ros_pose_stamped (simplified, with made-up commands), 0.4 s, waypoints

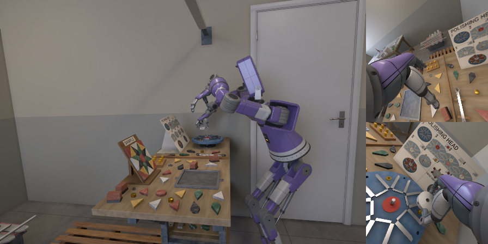R 379 -469 138, 0 -1 -100, 100 -7 0, 30, tips 16 16 107, 16 78 109, 6 45 63, -10 43 55. L 478 -79 343, 0 0 -100, -100 0 0, 96, tips 15 12 123, 21 -106 124, 4 -106 125, -13 -107 122. Base. Camera 816 1352 480, -14 -98 -15, -99 15 -5
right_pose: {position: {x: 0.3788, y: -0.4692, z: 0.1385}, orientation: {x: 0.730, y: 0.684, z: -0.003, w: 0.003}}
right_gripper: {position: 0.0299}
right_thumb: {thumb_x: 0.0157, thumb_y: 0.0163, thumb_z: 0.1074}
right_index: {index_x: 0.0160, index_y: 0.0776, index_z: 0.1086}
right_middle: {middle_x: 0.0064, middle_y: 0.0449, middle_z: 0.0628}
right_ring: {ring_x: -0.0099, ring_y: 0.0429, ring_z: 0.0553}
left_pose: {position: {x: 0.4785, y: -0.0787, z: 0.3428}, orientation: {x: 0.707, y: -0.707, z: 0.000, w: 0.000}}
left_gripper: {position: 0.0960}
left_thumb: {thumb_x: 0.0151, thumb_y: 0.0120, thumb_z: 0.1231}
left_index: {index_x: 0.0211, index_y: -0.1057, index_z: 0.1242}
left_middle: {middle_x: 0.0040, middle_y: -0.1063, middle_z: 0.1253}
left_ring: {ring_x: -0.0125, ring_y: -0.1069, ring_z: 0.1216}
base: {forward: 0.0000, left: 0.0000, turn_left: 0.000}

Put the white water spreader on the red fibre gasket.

right_pose: {position: {x: 0.3599, y: -0.3929, z: 0.1239}, orientation: {x: 0.610, y: 0.793, z: 0.000, w: -0.002}}
right_gripper: {position: 0.0145}
right_thumb: {thumb_x: 0.0163, thumb_y: 0.0223, thumb_z: 0.1064}
right_index: {index_x: 0.0167, index_y: 0.0720, index_z: 0.1072}
right_middle: {middle_x: 0.0064, middle_y: 0.0450, middle_z: 0.0627}
right_ring: {ring_x: -0.0099, ring_y: 0.0430, ring_z: 0.0553}
left_pose: {position: {x: 0.4786, y: -0.0787, z: 0.3427}, orientation: {x: 0.707, y: -0.707, z: 0.000, w: 0.000}}
